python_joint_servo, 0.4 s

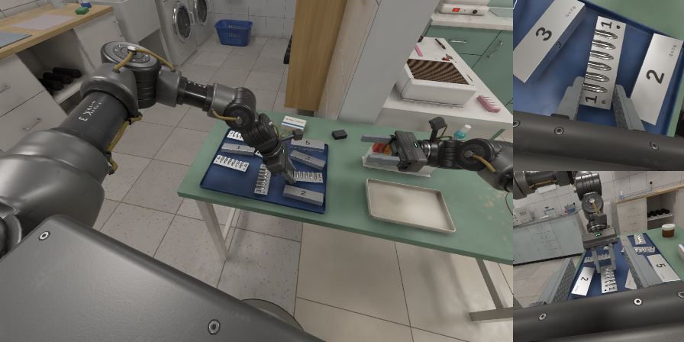R joints 74 28 -85 54 -34 76 -135, 615 -101 162, -26 97 0, 97 26 0, 68. L joints 91 30 -114 100 -34 0 -95, 559 82 24, 16 -52 -84, -96 -28 -1, 40. Torso joints 674. Camera 121 29 565, 58 24 -78, 38 -93 0
right.servo_j([1.288, 0.485, -1.487, 0.948, -0.589, 1.325, -2.361])
right.gripper.move(0.068)
left.servo_j([1.595, 0.515, -1.984, 1.741, -0.597, -0.004, -1.660])
left.gripper.move(0.040)
torso.move(0.674)

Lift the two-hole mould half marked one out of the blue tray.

right.servo_j([1.288, 0.486, -1.486, 0.950, -0.589, 1.324, -2.361])
left.servo_j([1.604, 0.517, -1.980, 1.745, -0.604, 0.003, -1.653])
left.gripper.move(0.030)
